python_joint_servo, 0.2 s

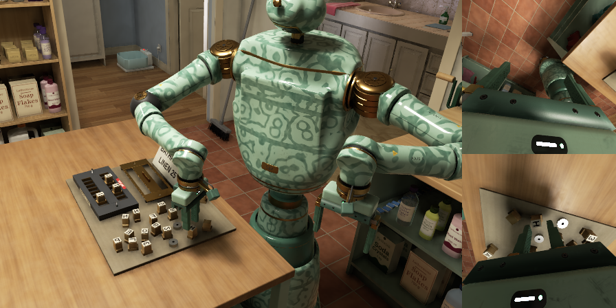R joints 75 24 -86 96 104 -105 10, 451 -76 67, -1 0 -100, 100 10 -1, 32. L joints 77 70 -70 121 123 -116 89, 396 322 182, 0 0 -100, 0 -100 0, 110. Torso joints 348. Base. Camera 1166 506 799, -73 -47 -49, -56 83 4
right.servo_j([1.311, 0.415, -1.510, 1.673, 1.809, -1.837, 0.169])
right.gripper.move(0.032)
left.servo_j([1.339, 1.216, -1.230, 2.119, 2.152, -2.020, 1.552])
left.gripper.move(0.110)
torso.move(0.348)
base.move(0.000, 0.000, 0.000)

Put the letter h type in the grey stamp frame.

right.servo_j([1.302, 0.418, -1.517, 1.686, 1.795, -1.828, 0.203])
